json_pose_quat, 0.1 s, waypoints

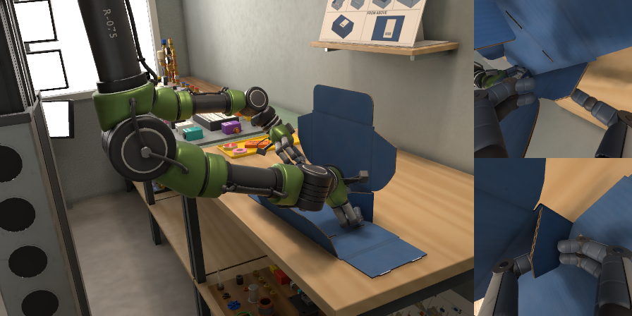R 568 -93 823, 63 20 -75, -35 -79 -50, 1, tips 0 -3 131, 12 14 121, -12 15 127. L 548 137 857, 15 -77 -62, 68 53 -51, 48, tips 0 33 130, 12 -32 130, -12 -32 130. Base. Camera 42 -903 1301, 28 90 -33, 94 -32 -9
{"right": {"position": [0.568, -0.093, 0.823], "rotation": [0.195, -0.899, 0.257, -0.297], "gripper": 0.001, "thumb": [0.000, -0.003, 0.131], "index": [0.012, 0.014, 0.121], "middle": [-0.012, 0.015, 0.127]}, "left": {"position": [0.548, 0.137, 0.857], "rotation": [0.220, 0.300, 0.847, -0.379], "gripper": 0.048, "thumb": [0.000, 0.033, 0.130], "index": [0.012, -0.032, 0.130], "middle": [-0.012, -0.032, 0.130]}, "base": [0.000, 0.000, 0.000]}

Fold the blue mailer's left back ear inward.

{"right": {"position": [0.566, -0.090, 0.813], "rotation": [0.197, -0.900, 0.259, -0.289], "gripper": 0.000, "thumb": [0.000, 0.012, 0.119], "index": [0.012, 0.012, 0.127], "middle": [-0.012, 0.010, 0.126]}, "left": {"position": [0.528, 0.124, 0.856], "rotation": [0.201, 0.220, 0.870, -0.392], "middle": [-0.012, -0.033, 0.130]}}
